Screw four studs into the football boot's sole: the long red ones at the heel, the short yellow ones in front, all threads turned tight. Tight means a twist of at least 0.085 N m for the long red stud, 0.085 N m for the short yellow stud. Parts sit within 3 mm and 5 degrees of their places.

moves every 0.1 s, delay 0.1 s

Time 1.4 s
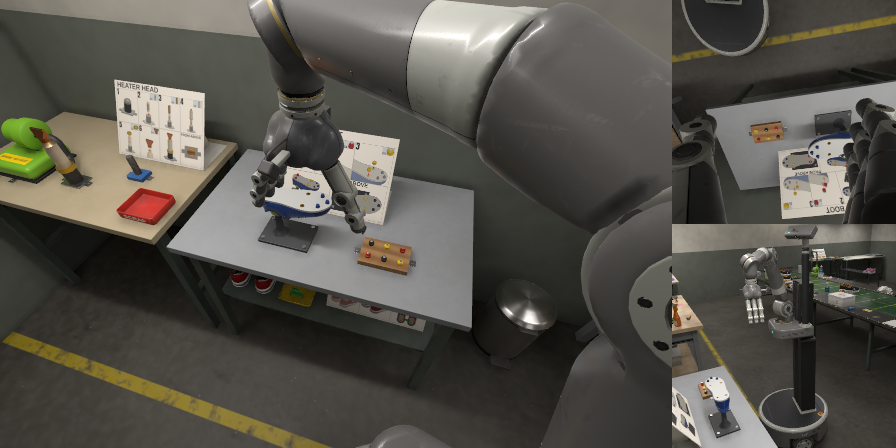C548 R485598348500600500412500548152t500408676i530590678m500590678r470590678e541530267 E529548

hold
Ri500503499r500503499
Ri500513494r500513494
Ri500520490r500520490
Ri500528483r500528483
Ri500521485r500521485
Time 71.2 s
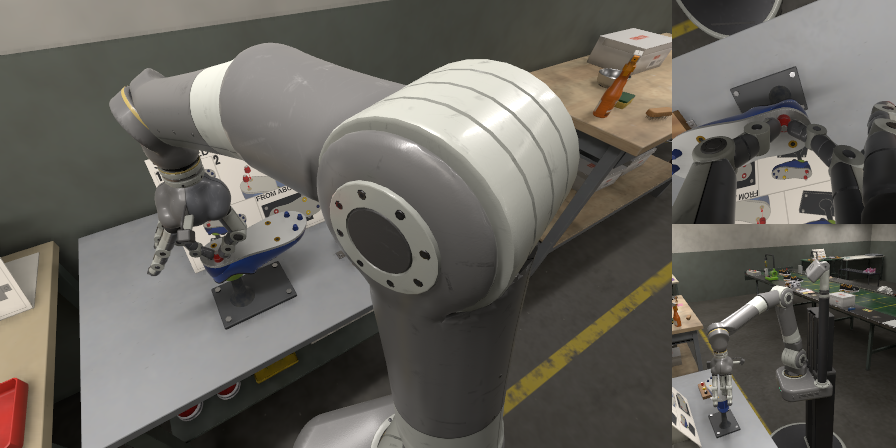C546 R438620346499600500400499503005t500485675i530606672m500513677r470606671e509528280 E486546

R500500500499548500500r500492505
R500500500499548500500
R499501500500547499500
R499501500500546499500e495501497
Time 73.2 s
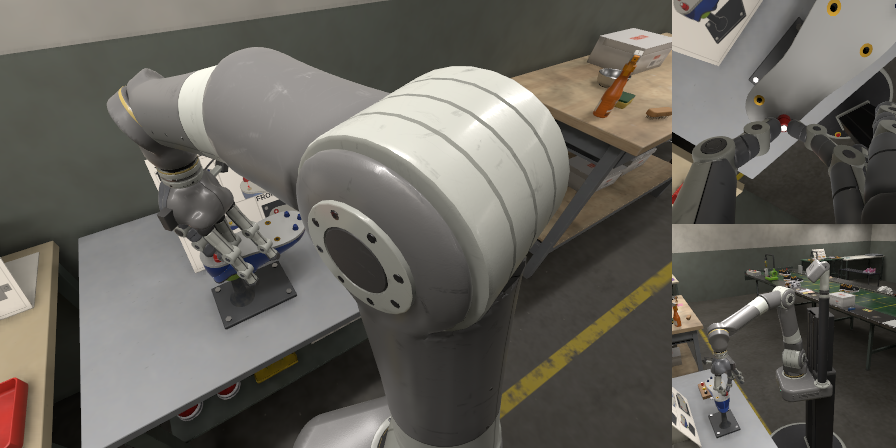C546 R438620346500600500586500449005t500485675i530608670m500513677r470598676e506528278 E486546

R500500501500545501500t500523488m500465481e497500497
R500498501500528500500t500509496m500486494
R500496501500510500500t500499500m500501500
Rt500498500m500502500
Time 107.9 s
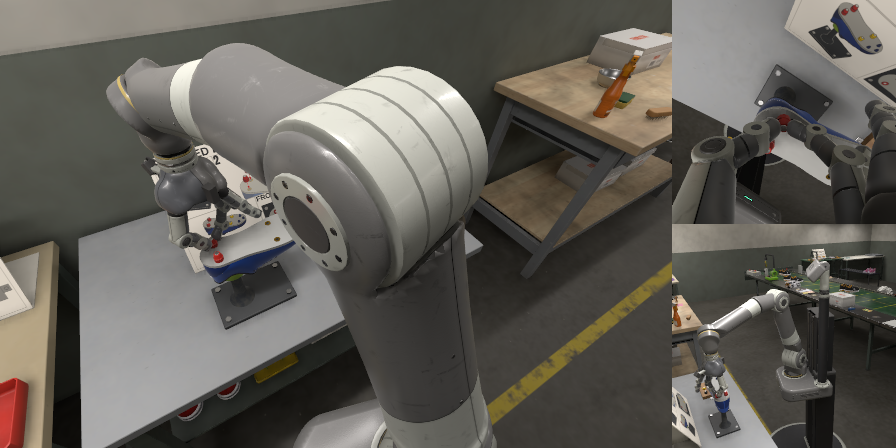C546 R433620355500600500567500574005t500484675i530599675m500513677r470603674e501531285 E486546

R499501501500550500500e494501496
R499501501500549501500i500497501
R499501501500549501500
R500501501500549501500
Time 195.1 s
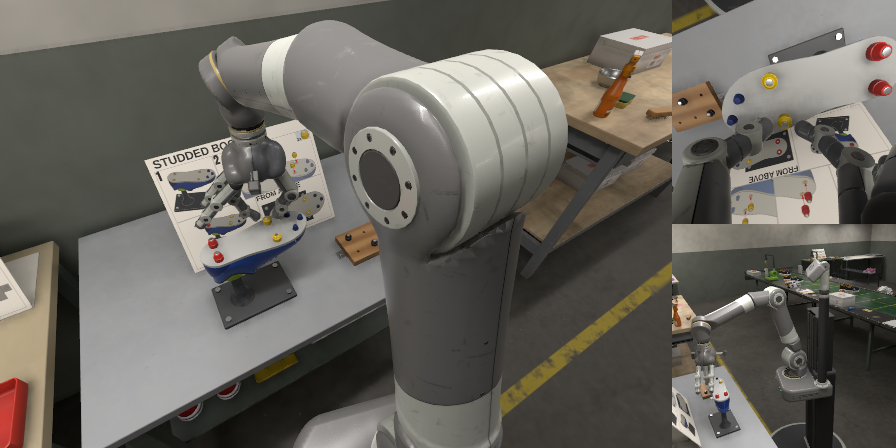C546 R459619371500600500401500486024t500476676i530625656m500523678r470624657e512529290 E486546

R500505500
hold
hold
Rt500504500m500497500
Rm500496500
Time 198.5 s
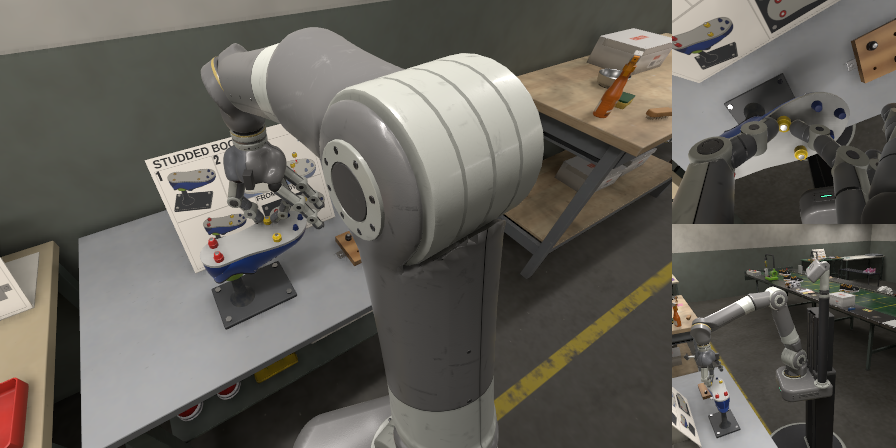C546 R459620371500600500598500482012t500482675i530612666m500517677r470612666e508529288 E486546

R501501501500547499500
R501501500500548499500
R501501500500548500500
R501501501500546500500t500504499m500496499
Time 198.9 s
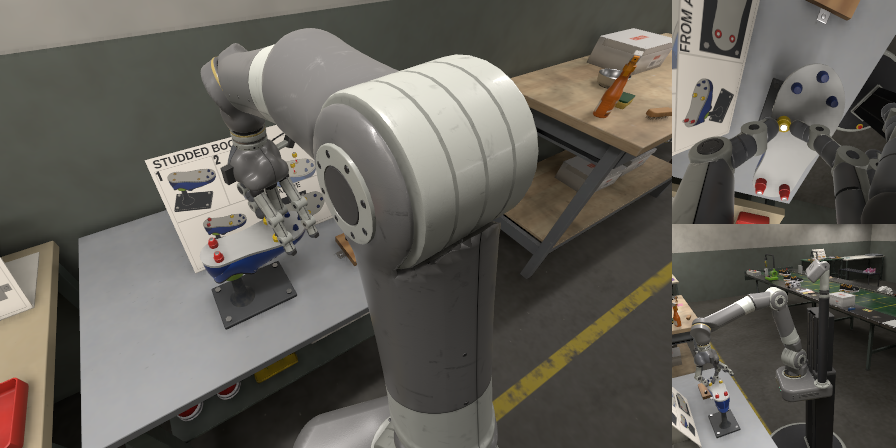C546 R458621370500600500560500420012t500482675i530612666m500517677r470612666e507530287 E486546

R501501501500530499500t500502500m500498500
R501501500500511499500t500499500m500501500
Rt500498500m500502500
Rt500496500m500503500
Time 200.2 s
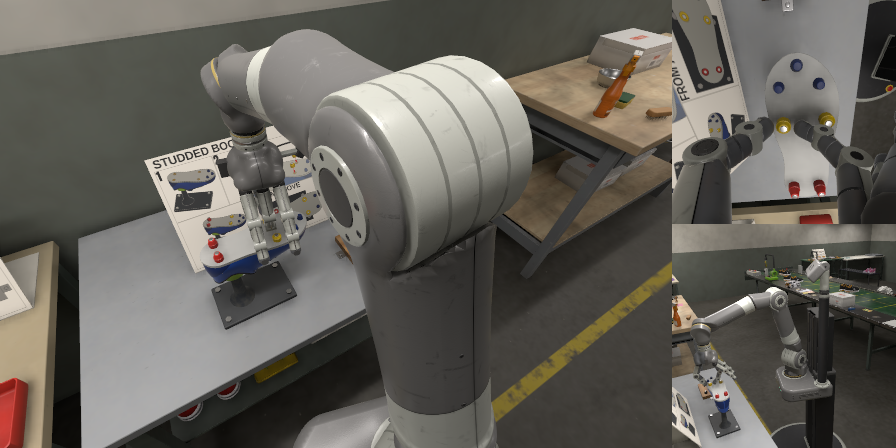C546 R459621371500600500536500407023t500476676i530623658m500522678r470623658e507530287 E486546

R500499500500483500500r500501499
R500499500500462500500
R500500501500453501500
R500500500500451501500r500503497
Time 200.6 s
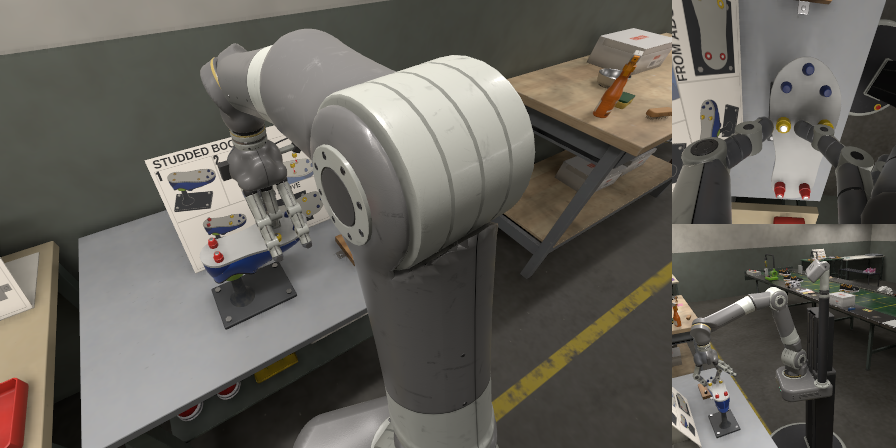C546 R459621371500600500569500427023t500475676i530624657m500522678r470622659e507530288 E486546

R500500500500452500500
R500500500500453500500
R499500500500453500500
R500500500500453500500
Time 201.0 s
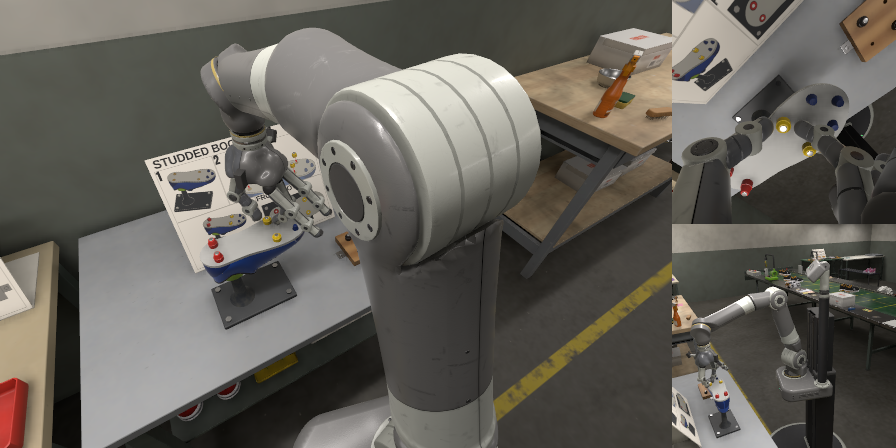C546 R459621371500600500600500493023t500475676i530624657m500522678r470622659e508530288 E486546

R501500500500453500500
R501500500500453500500
R500500499500454500500
R500500499500454500500
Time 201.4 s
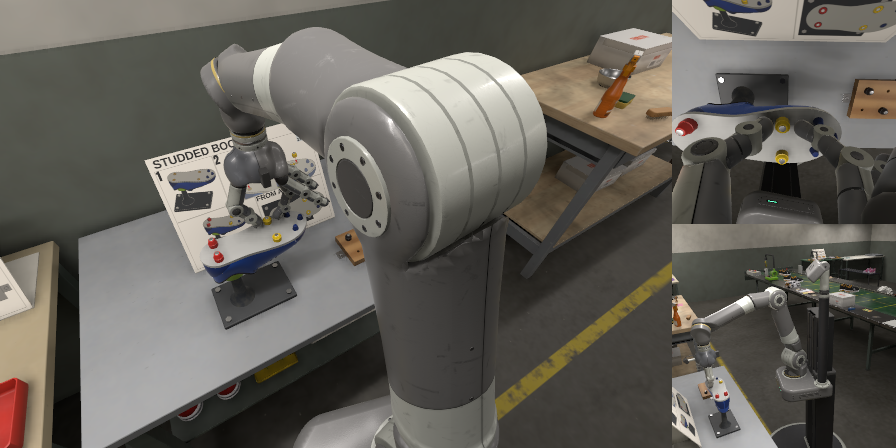C546 R459621371500600500578500562023t500475676i530624657m500522678r470622659e510529289 E486546

R500500500500453500500e499500499
R500500501499454500500
R499500500499454500500
R501500500500453500500
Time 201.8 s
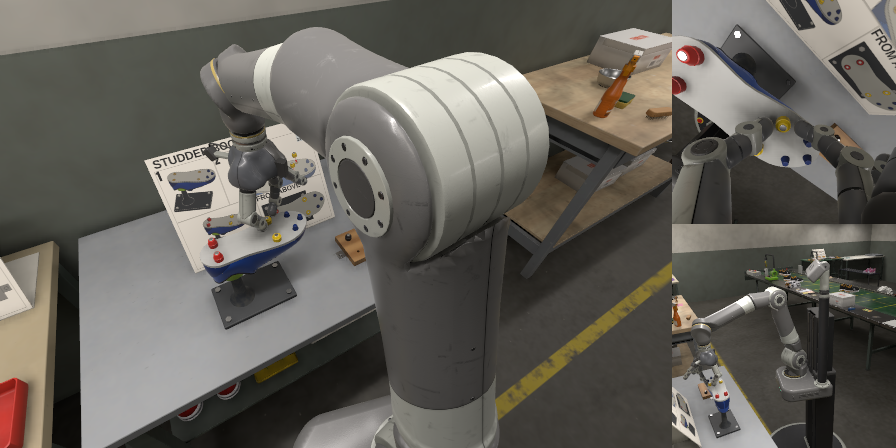C546 R459621371500600500518500598023t500475676i530624657m500522678r470622659e510530289 E486546

R501500500500453501500
R500500500500454500500
R500500500500454500500
R500500499500453500500
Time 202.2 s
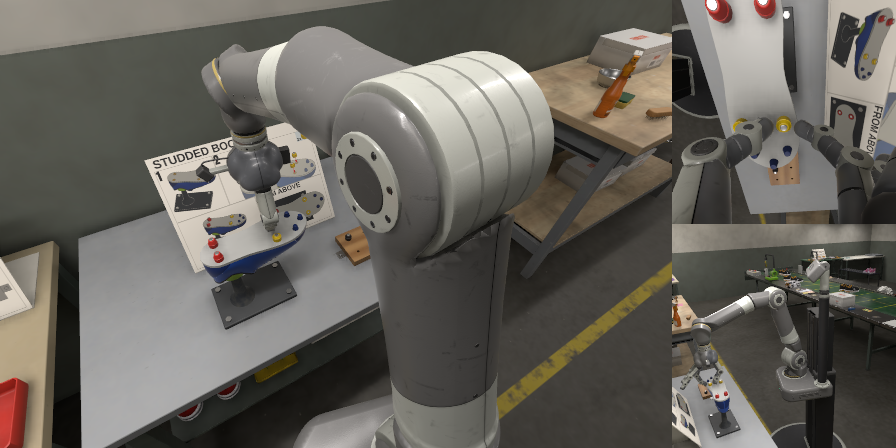C546 R458621371500600500447500585023t500475676i530624657m500522678r470622659e511529290 E486546

R501500500500453500500
R500500501500454500500
R500500500500456500500
R500500500500472500500
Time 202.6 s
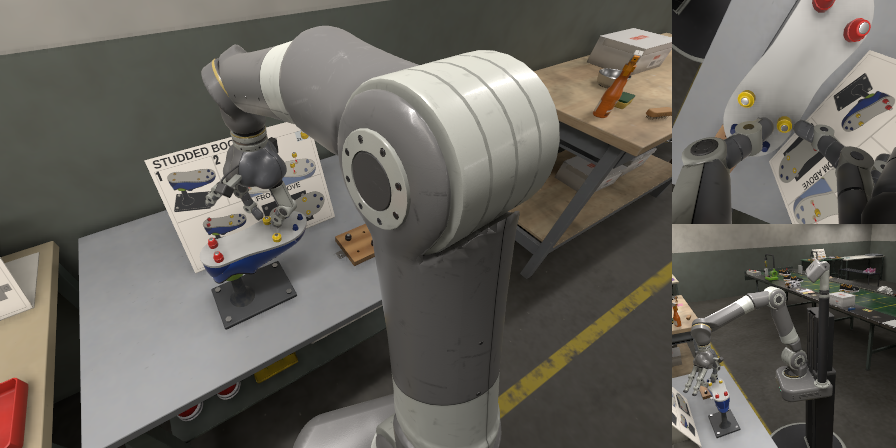C546 R459621371500600500404500529023t500475676i530624657m500522678r470622659e512529290 E486546

R500500500500490500500
R500500500
Rt500503500m500497500r500503498
Rt500505500m500496500
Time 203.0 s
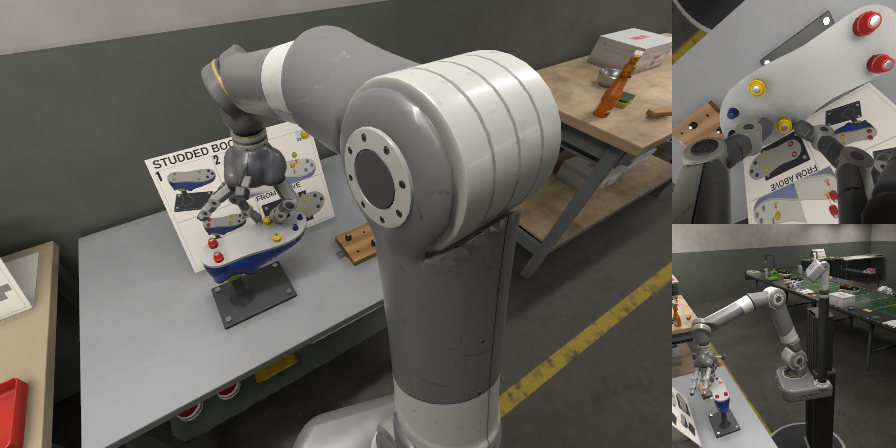C546 R459621371500600500401500511023t500475676i530624657m500522678r470622659e512529290 E486546

Rm500496500
Rt500505500m500495500
Rt500505500m500501500
Rt500502500m500497499
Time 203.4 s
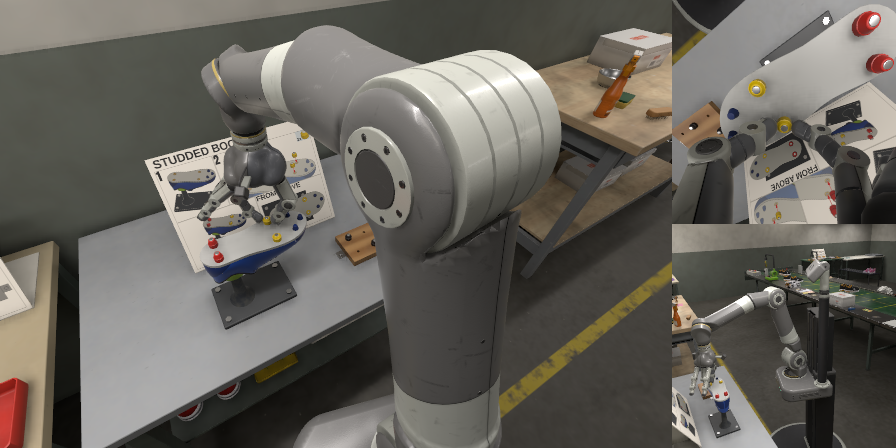C546 R459621371500600500401500512015t500481676i530624657m500520678r470625657e512529290 E486546

Rt500506498i500497503m500489496r500495504
Rt500510496i500494505m500481493r500493506
R500500500500503500500t500511495i500493506m500481492r500492506
R500500500500519500500t500512495i500492506m500480492r500492506
R500500500500538500500t500512495i500492506r500492506
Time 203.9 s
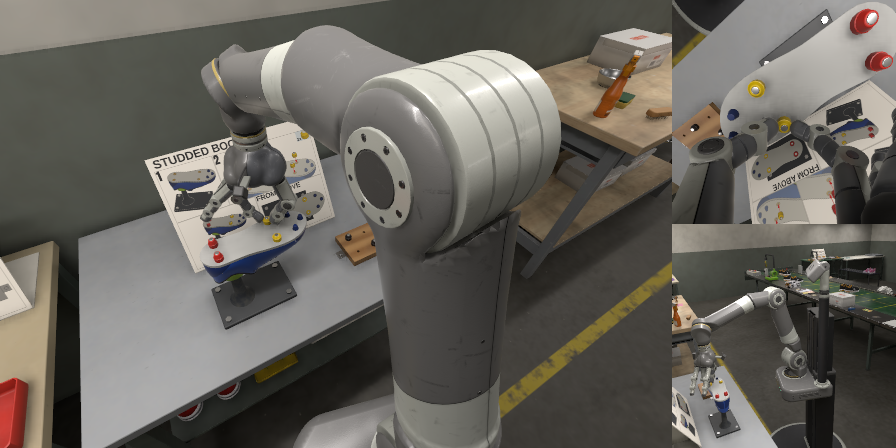C546 R459621371500600500403500524012t500482676i530617663m500517678r470616664e512529290 E486546

R500500500500547500500i500492506r500492505
R500500500500549500500i500492505r500492505
R500500500500549500500i500492505r500492505
R500500500500549500500i500492505r500492505
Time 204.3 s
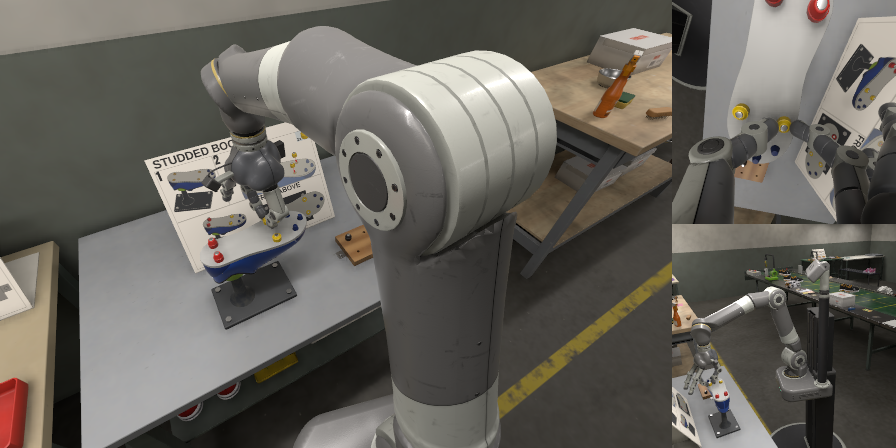C546 R459621371500600500446500584012t500482676i530607669m500517678r470606670e511529290 E486546

R500500500500549500500i500492505r500492504
R500500500500549500500i500492504r500491504
R500500500500548500500
R500500500500548500500i500495502r500496502
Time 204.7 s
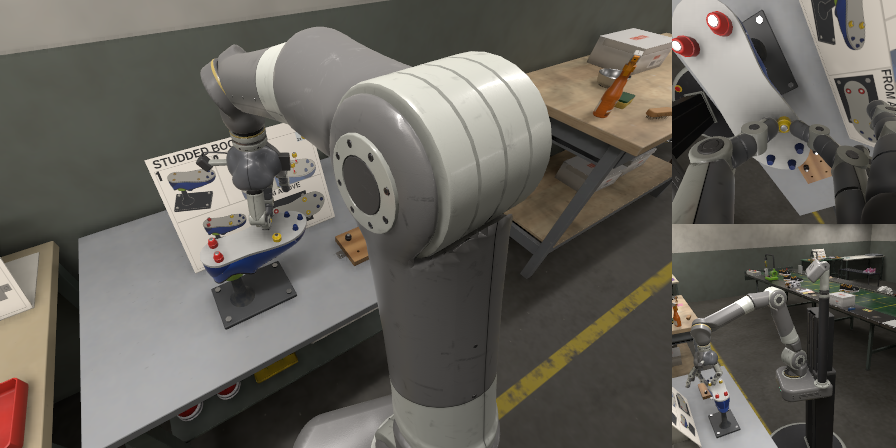C546 R459621371500600500519500598012t500481676i530598675m500517678r470596675e510530289 E486546

R500500500500548500500
R500500501500549500500
R500500501500549500500
R500500500501549500500
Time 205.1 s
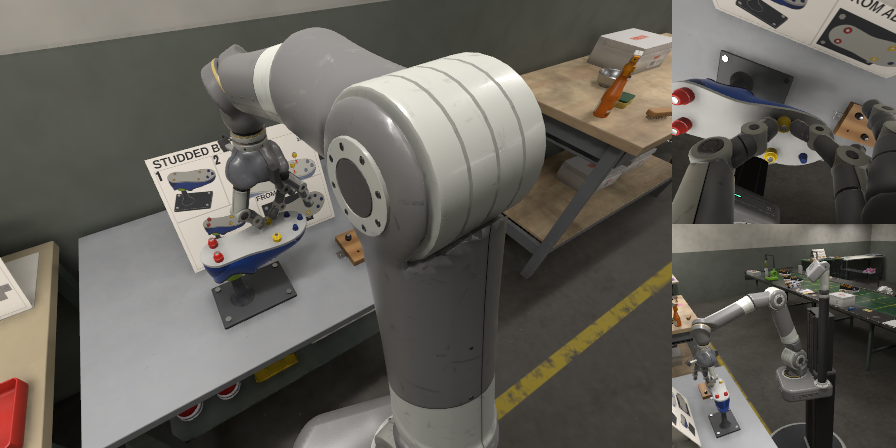C546 R459621371500600499581501558012t500481676i530596676m500517678r470595676e509530289 E486546

R500500500501549500500
R500500501500548500500
R500500501500548500500
R501500501500549500500
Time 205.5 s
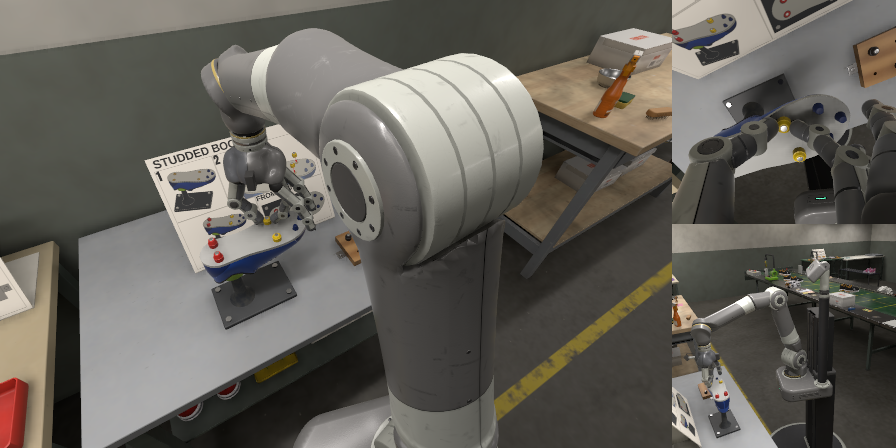C546 R458621371500600500599500486012t500481676i530596676m500517678r470595676e508530288 E486546

R501500501500549500500
R501500501500549500500
R501500501500549500500
R501500501500546499500t500510496i500499501m500485494
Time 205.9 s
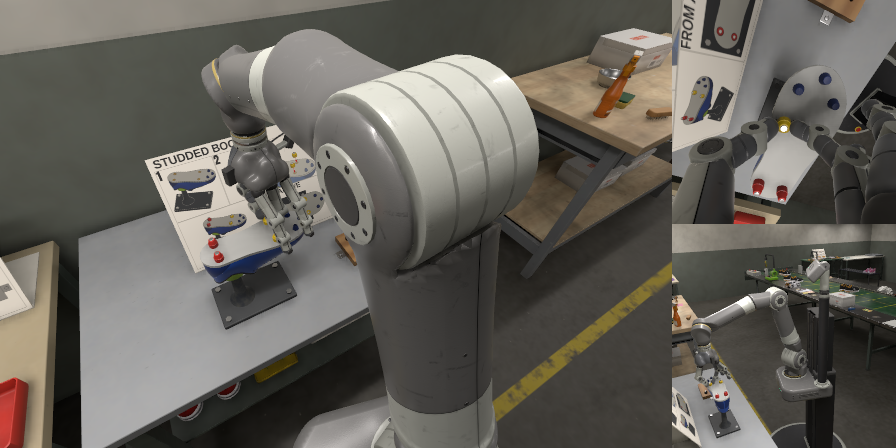C546 R458621371499600500562500421012t500481676i530596676m500517678r470595676e507530287 E486546

R501500501500529499500t500504499i500499500m500494498
R501499500500510500500t500499500i500500499m500501500
R501499500t500498500i500501500m500502500
R501500500500500500500t500497500i500501500m500503500
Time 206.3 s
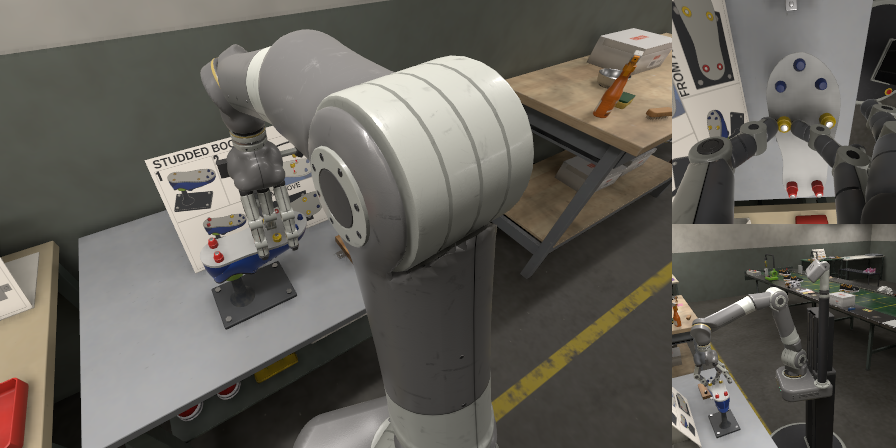C546 R459621371500600500539500408015t500480676i530595675m500519678r470595676e507530287 E486546

Rt500496500m500503500
R500500500
R500500500500497500500i500511494r500511494
R500500500500481500500i500519489m500501500r500520489
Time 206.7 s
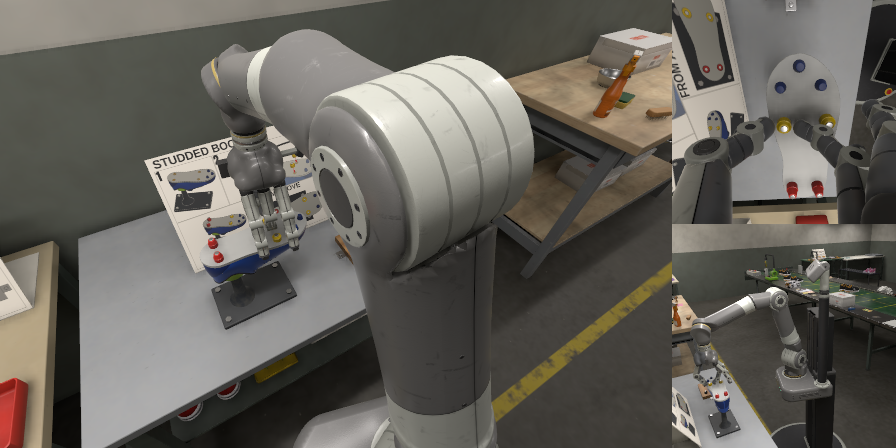C546 R459621371500600500541500409022t500476676i530598675m500522678r470597675e507530287 E486546

R500500500500462500500t500499500i500520488
R500499500500452500500i500517488r500514491
R499499500500451500500i500511492r500512491
R500500500500451500500i500507494
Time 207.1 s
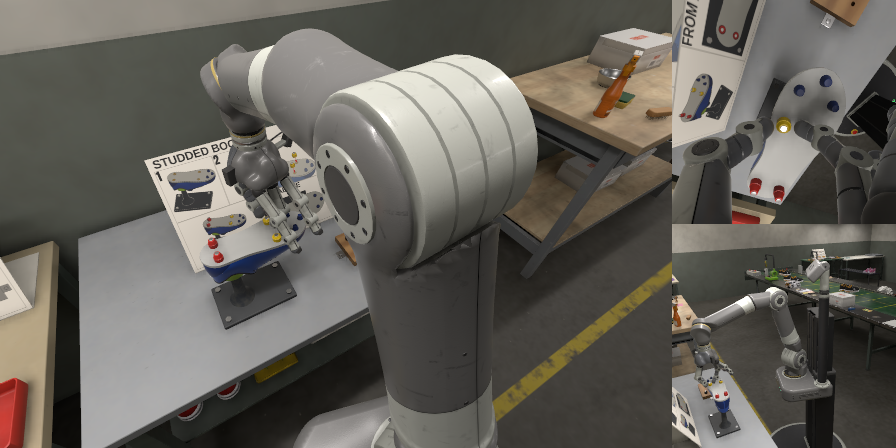C546 R459621371500600500589500454023t500476676i530621660m500522678r470618662e508530288 E486546

R500500500500451500500r500506495
R500500500500451500500i500502498
R500500500500452500500
R500500500500452500500r500501499
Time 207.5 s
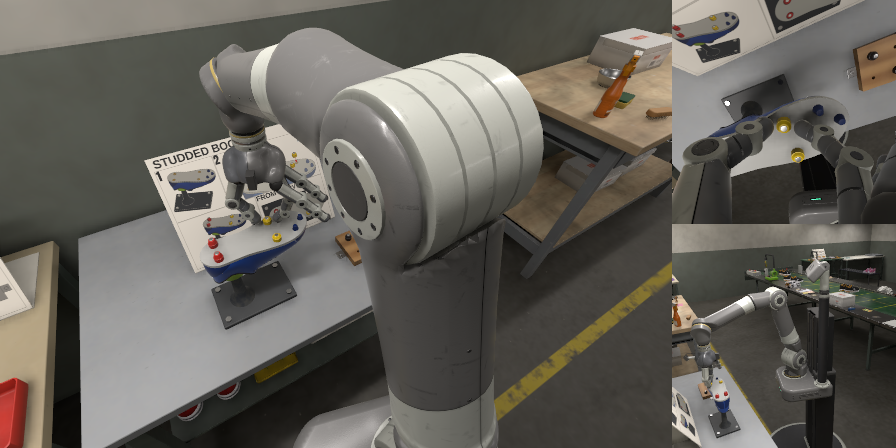C546 R458621371500600500596500528023t500476676i530624657m500522678r470624658e509530289 E486546

R500500500499452500500
R500500499499452500500
R500500500500451501500
R500500500500451501500
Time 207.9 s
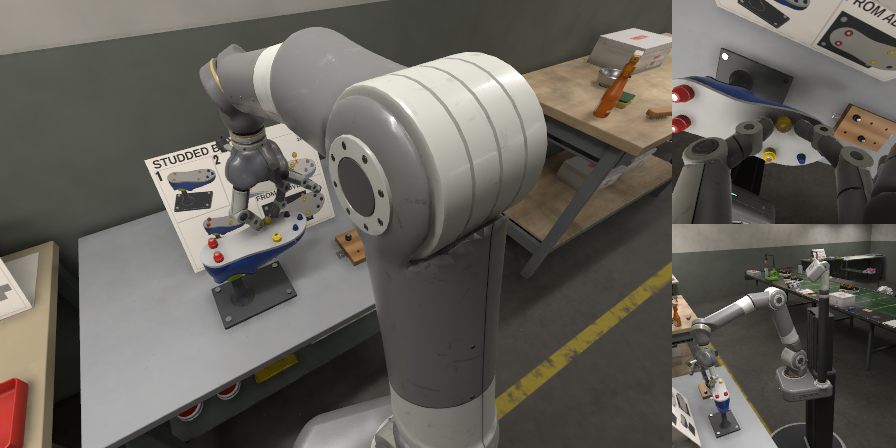C546 R458621371500600500550500586023t500476676i530624657m500522678r470624657e510529289 E486546

R501500500500452500500
R500500500500452500500
R500500500500451500500
R501500500500451500500
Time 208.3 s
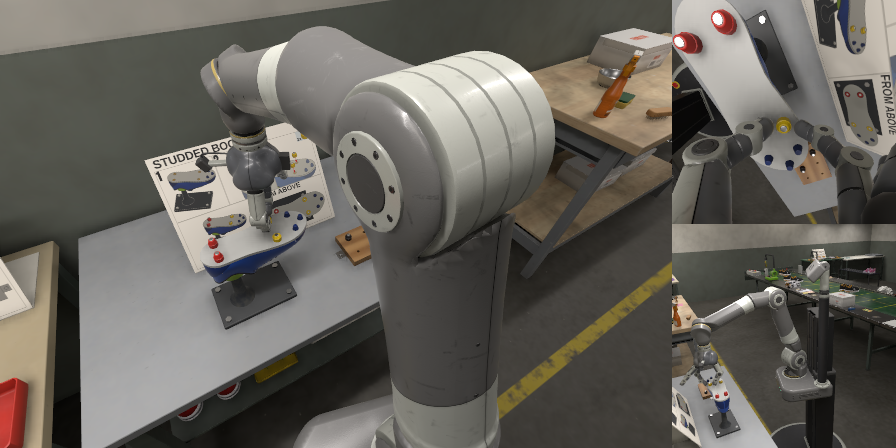C546 R458621371500600500477500597023t500476676i530624657m500522678r470625657e511529290 E486546

R500500500500451500500
R500500500500452500500
R500500500500452500500e499500499
R501500500500452500500
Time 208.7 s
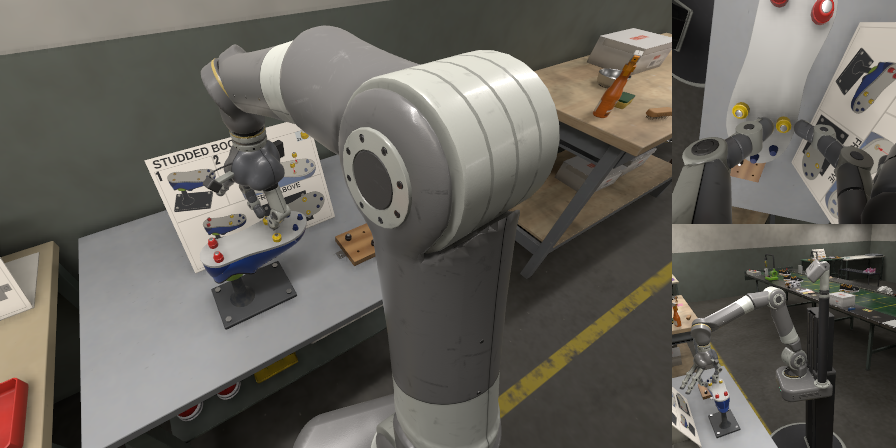C546 R458621371500600500416500554023t500476676i530624657m500522678r470625657e511529290 E486546

R500500500500454500500
R501500500500471500500
R500500500500490500500
hold
